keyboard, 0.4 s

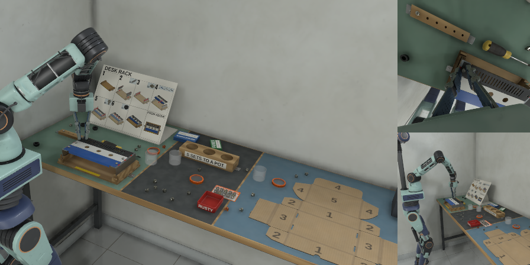R -422 872 1612, 0 100 0, 97 0 24, 17. Base. Camera 962, 4 45 89, 100 -9 0

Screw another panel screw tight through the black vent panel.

> e19 x17
